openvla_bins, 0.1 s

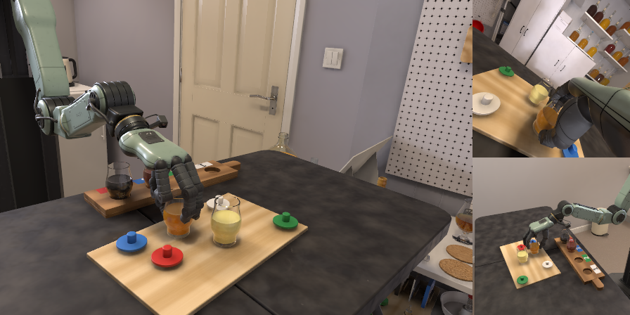R -108 98 639, 18 98 9, 70 -6 -71, 52, tips 19 20 149, 31 90 150, 8 91 150, -13 48 79. Camera 1293, 7 -94 -32

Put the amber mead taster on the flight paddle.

128 128 128 128 128 128 78 128 129 128 128 128 128 128 128 128 128 128 128
